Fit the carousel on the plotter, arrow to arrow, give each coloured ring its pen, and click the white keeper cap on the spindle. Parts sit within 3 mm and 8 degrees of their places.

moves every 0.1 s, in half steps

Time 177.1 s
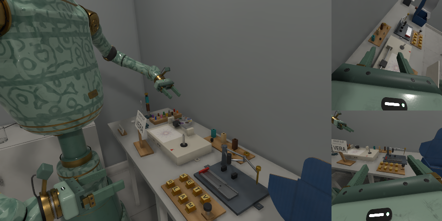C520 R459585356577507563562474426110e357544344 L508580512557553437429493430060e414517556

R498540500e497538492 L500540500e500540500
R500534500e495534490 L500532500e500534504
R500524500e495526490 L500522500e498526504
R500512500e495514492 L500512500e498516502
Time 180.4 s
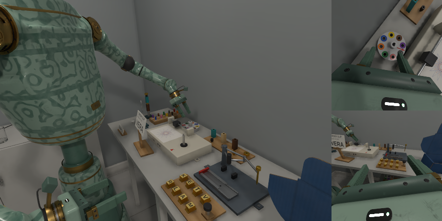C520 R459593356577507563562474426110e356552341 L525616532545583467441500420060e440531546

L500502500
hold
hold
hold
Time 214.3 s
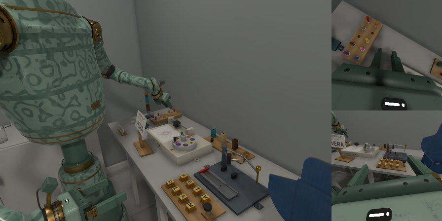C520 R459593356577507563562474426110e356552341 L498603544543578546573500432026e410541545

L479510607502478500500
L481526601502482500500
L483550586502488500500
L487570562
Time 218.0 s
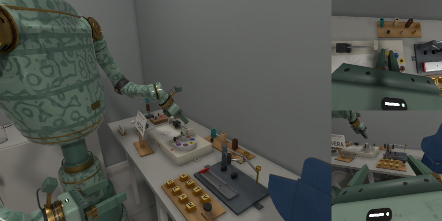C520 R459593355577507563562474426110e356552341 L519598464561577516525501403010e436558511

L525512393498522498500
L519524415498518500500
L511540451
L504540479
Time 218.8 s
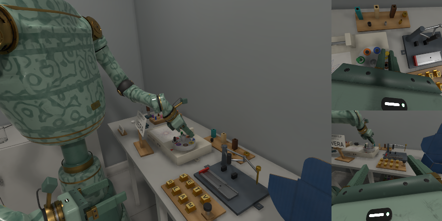C520 R459593355577507563562474426110e356552341 L522607449563577509515500401010e443558500

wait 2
L498502502
L496506502
L496510502
L498514502
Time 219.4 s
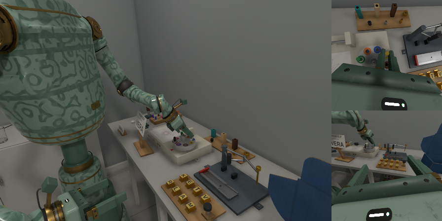C520 R459593355577507563562474426110e356552341 L522608449563577509515500401010e442558500

L500518500
L500522500
L498520500
L498514500
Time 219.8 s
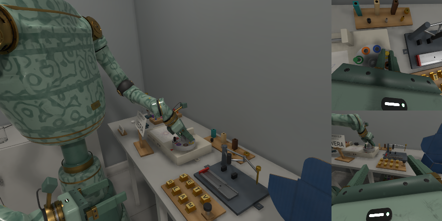C520 R459593355577507563562474426110e356552341 L522612449563577509515500401010e442558500

L498508502
hold
hold
hold
L498500502502500500516
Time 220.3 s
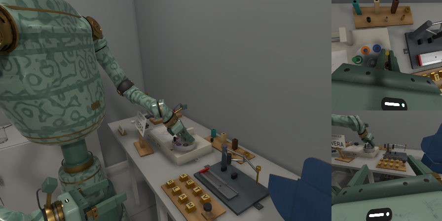C520 R459593355577507563562474426110e356552341 L522613449563577509515500401010e442558500

hold
hold
hold
L498486504
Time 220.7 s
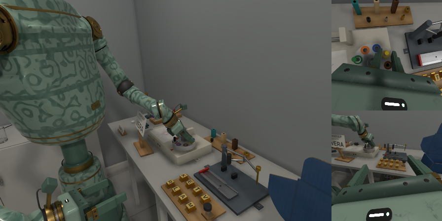C520 R459593355577507563562474426110e356552341 L522613448563577510515500401026e442558499

L498464504
L499452524500498500500
L496454559500492500500
L496468589500486500500e474498553
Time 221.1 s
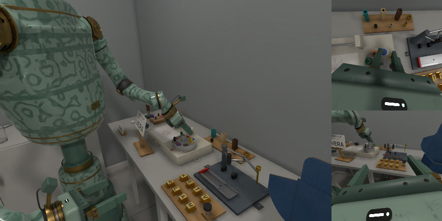C520 R459593355577507563562474426110e356552341 L521604457563577512519500402026e441558505

L495484607500484500500
L494496613500482500500
L492500613500480500500
L492500613502480500500
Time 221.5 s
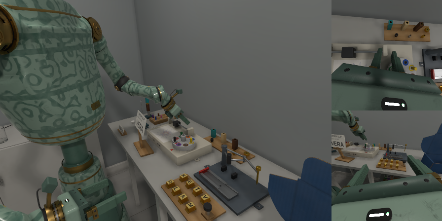C520 R459593355577507563562474426110e356552341 L520603481560577520532500405026e435555518

L492500613502480500500
L492498613502482500500
L492498613500482500500
L492498613500480500500
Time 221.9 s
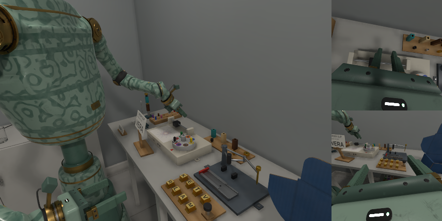C520 R459593355577507563562474426110e356552341 L518603505557577528544500410026e430550531

L492500613500480500500
L492500613502480500500
L492498613502482500500e482468540
L492498613502482500500
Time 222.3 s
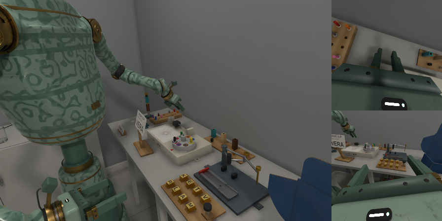C520 R459593355577507563562474426110e356552341 L516603529553577536556500417026e426542541

L490498612500480500500
L492498612500480498500
L492498613502482498500
L492502612502482500500
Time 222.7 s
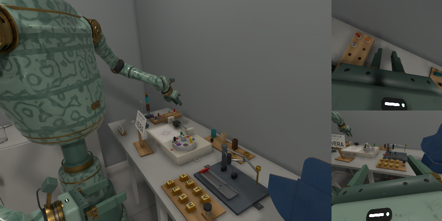C520 R459593355577507563562474426110e356552341 L515603554548576543567500426026e424534549

L492508612500480500500
L491524604500484500500
L492548591502490500500
L493570565502494500500
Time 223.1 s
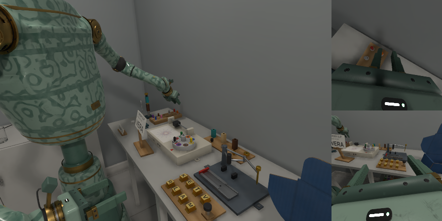C520 R459593356577507563562474426110e356552341 L513611575543576548575500433026e426532550

L497584530
L499580506
L500562498
L500538496
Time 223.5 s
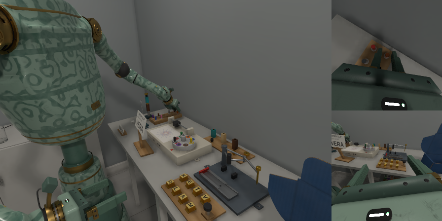C520 R459593355577507563562474426110e356552341 L513626577543576549575500434026e431540542

L500518496
hold
hold
hold
L502498498500500500474
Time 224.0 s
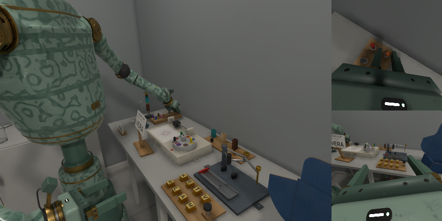C520 R459593355577507563562474426110e356552341 L513627577543576549575500434026e432541540

L504496498
L502478498
L500454498
L500426498e470466541
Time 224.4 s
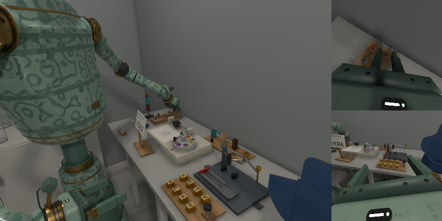C520 R459593356577507563562474426110e356552341 L513620576543576549575500434025e430539543

L501406490
L503402470
L504410447
L506430425498510502500
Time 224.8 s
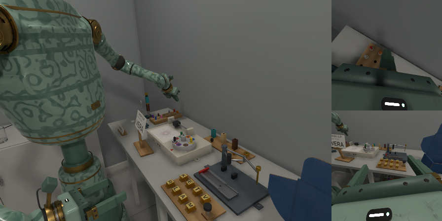C520 R459593356577507563562474426110e356552341 L514601568544576548574500433000e425530552

L508450407498520502500
L509470394500524500500
L508486388500524500500e498524484
L508494387500524500500e501534476
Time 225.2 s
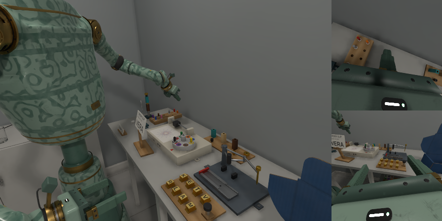C520 R459593356577507563562474426110e356552341 L515595546551576540562500421000e424530552

L508498388500524500500e505534473
L508500388498526500500e509534473
L508502387498526500500
L506502387500524500500
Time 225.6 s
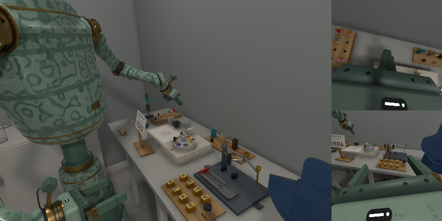C520 R459593356577507563562474426110e356552341 L517595522557576530546500411000e426537546

L508500388500524500500
L506500389498524500500
L506500389498524498500
L506500387500524500500
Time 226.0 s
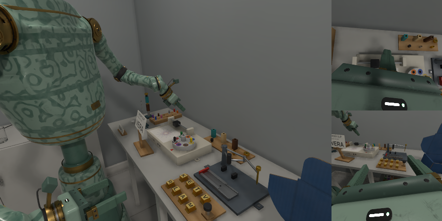C520 R459593356577507563562474426110e356552341 L519595498562576520530500405000e430545537

L508500387500524500500
L508500388500526500500
L506504391498524500500
L505518395498522500500
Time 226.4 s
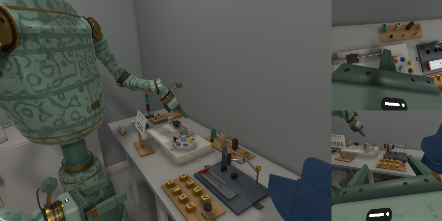C520 R459593355577507563562474426110e356552341 L520596474564576509513500401000e436551526

L504534407498518500500
L502544439500512500500
L499546474
L497536494
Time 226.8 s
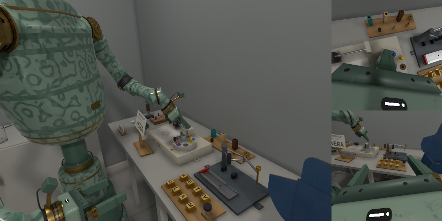C520 R459593355577507563562474426110e356552341 L521605463564576505506501400000e439554517

L498522500
hold
hold
hold
hold
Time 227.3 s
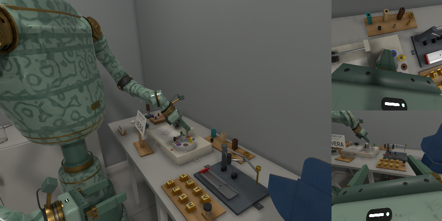C520 R459593355577507563562474426110e356552341 L521607463564576504506501400000e439555516

L500482516500494500526
L498468534500488500500e485500514
L495472569500480500500e475496529
L495488599500476500500
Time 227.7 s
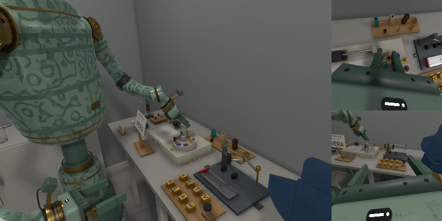C520 R459593355577507563562474426110e356552341 L520602471564577509514500401026e436554520

L495496617500474498500
L495498619500472498500
L493498619500472500500
L493498617500472502500
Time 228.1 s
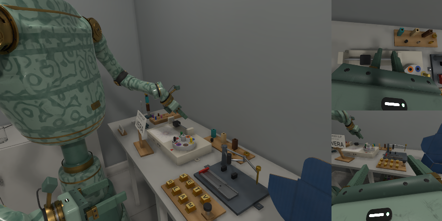C520 R459593356577507563562474426110e356552341 L519602496561576521533499406026e431549532

L491500618502474500500
L491500618502474500500
L493500619502472500500
L493498617500472500500e485474532
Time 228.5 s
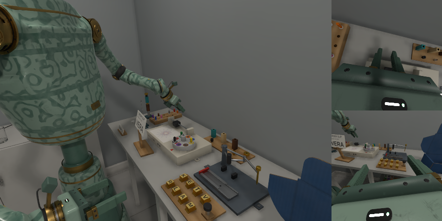C520 R459593356577507563562474426110e356552341 L517602521556576533551500414026e427542541

L491498618500472500500
L490498616500474500500
L491498618502474500500
L491500618502472500500
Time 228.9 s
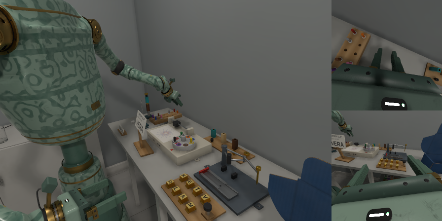C520 R459593355577507563562474426110e356552341 L515602546548576543567500426026e425536548

L490508616500472500500
L492516612500474500500
L493538601500482500500
L493562583502490500500
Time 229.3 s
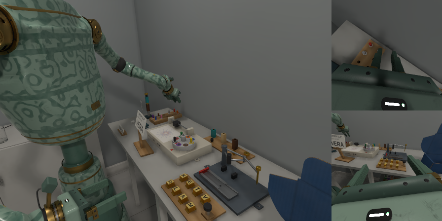C520 R459593355577507563562474426110e356552341 L513606570540576551579499439026e426533550

L495582549502494500500
L498588518
L498576500
L499554494
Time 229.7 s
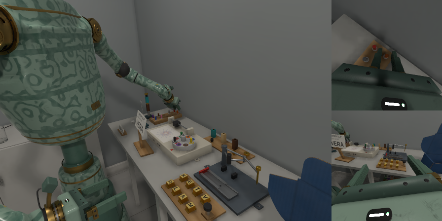C520 R459593355577507563562474426110e356552341 L513623577538576552581500441026e432540541

L499530494
hold
hold
hold
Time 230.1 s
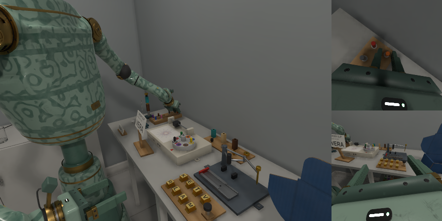C520 R459593356577507563562474426110e356552341 L513627577538576552581500441026e434542539

L502500498500500500474
L504500498
hold
L500496500
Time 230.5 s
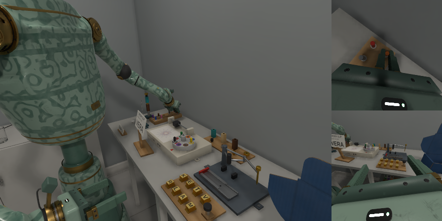C520 R459593355577507563562474426110e356552341 L513627576538576552581500441010e434542539

L500478500
L500452500
L502424496e468468542
L501404488e469458546
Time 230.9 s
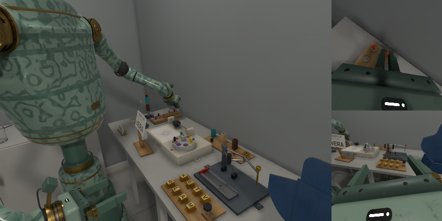C520 R459593356577507563562474426110e356552341 L513615576539576552581500441010e430538544

L503400470e474458541
L504410447500502502500e483470528
L504432423e491492509
L506452407500504500500e497510492
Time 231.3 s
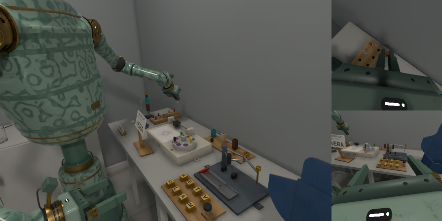C520 R459593356577507563562474426110e356552341 L514598563539576552580500440010e426532550

L507472397500506500500e503530475
L506486389498506500500
L506496389498504500500
L508498388500504500500
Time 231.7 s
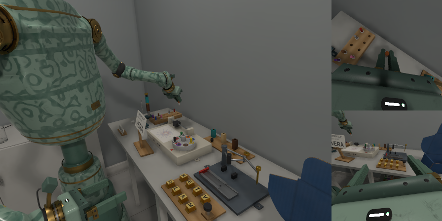C520 R459593356577507563562474426110e356552341 L515595540541576550578500437010e427540544

L508500388500506500500
L508500388500506500500
L506500391500506500500
L506500391500506500500
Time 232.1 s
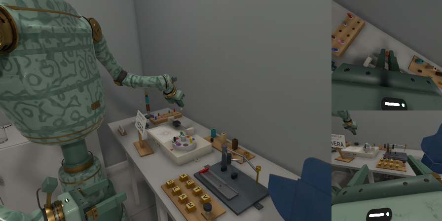C520 R459593356577507563562474426110e356552341 L517595516543576548575500434010e431550531

L506502389500506500500
L508502388500506500500
L506500391500506500500
L506500391500506500500
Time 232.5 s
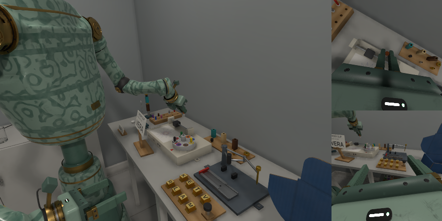C520 R459593355577507563562474426110e356552341 L518595493545576547572500431010e436557514

L506500391498506500500
L506504391
L505518397500504500500
L504534409500504500500
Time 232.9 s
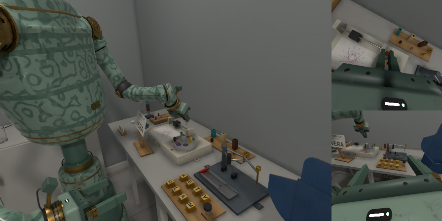C520 R459593355577507563562474426110e356552341 L520598470546576545570500428010e441559497

L502546441
L501548474
L499536494
L500520500
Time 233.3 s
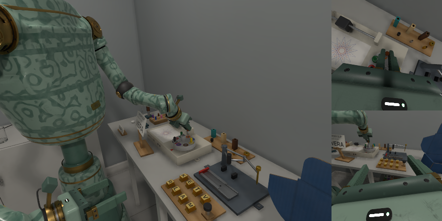C520 R459593356577507563562474426110e356552341 L520606464547576545569500428010e443559491

L500508502
hold
hold
L498510502
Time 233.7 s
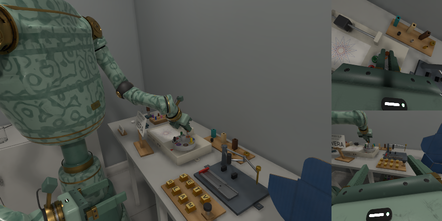C520 R459593355577507563562474426110e356552341 L520607464547576545569500428010e443559491

L498520504
L500524502
L500522502
L500518500
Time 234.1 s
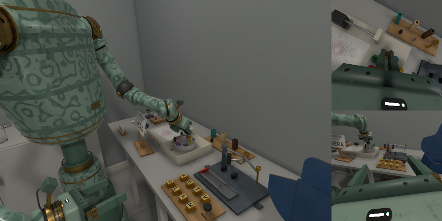C520 R459593355577507563562474426110e356552341 L520612464546577545569500428010e444558491

L502516502
hold
hold
hold
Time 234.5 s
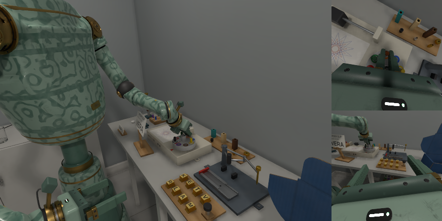C520 R459593355577507563562474426110e356552341 L520613464546577544569500428010e444558491

L500500502502500500516
hold
hold
hold
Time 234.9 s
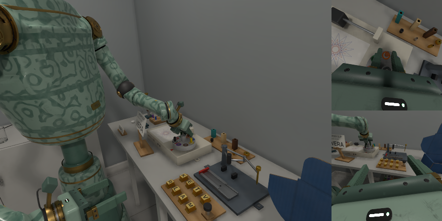C520 R459593355577507563562474426110e356552341 L520613465546576545569501428026e444558491

L500486500
L500466500
L498454520
L494456555
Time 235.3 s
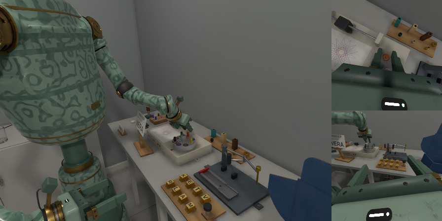C520 R459593355577507563562474426110e356552341 L520606467546576545569500428026e443559492

L491468583500496500500
L489484602
L490496608500496500500
L490498610500494500500
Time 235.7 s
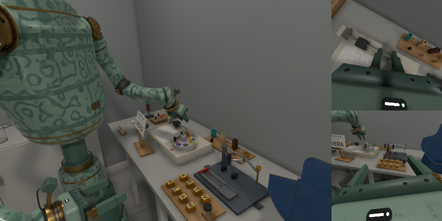C520 R459593355577507563562474426110e356552341 L518603489545577546571500430026e438558508

L488498608500494500500e479478583
L488500608500494500500
L488500610
L490498608500496500500
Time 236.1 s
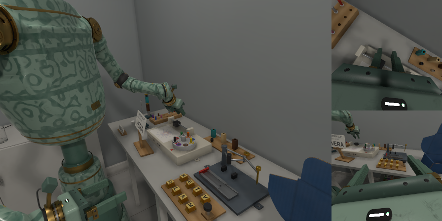C520 R459593355577507563562474426110e356552341 L515603512544577547573500432026e433552525

L490498608500494500500
L488500608500494500500
L488498608500494500500
L488498610
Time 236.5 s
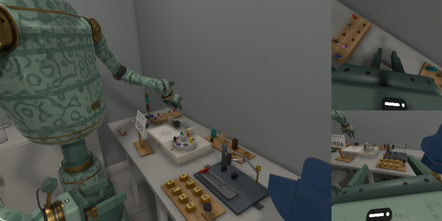C520 R459593355577507563562474426110e356552341 L513603535542577549576500435026e428543540

L488500608500496500500
L490498608500494500500
L490498608500494500500
L488498608500496500500
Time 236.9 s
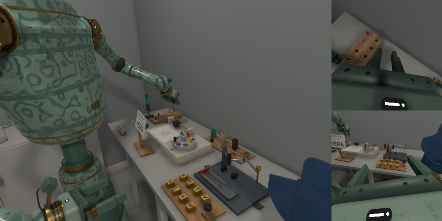C520 R459593355577507563562474426110e356552341 L510603558540577550578500438026e426532550

L488502608500496500500
L487508606500494500500
L488526598
L491548585
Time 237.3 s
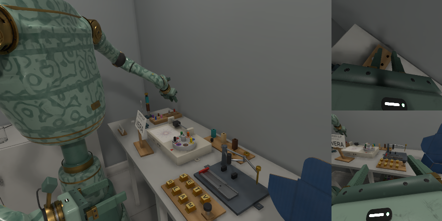C520 R459593355577507563562474426110e356552341 L508608580538577551580500440026e426525555

L495570561500498500500
L495584529
L498578504
L500560496
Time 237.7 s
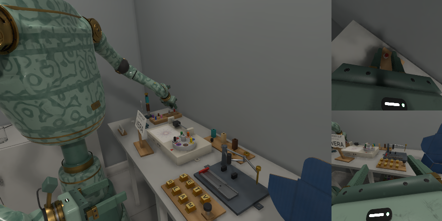C520 R459593356577507563562474426110e356552341 L507624587538577551581500441026e430535547

L500538496
L500518496
hold
hold
hold
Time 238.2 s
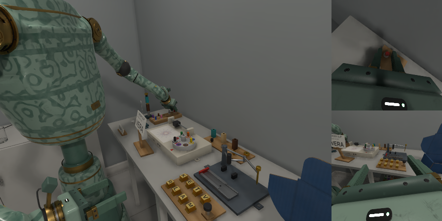C520 R459593355577507563562474426110e356552341 L507627586538577551580500441026e433538543

L502500498500500500474
hold
L502498498
L502496498
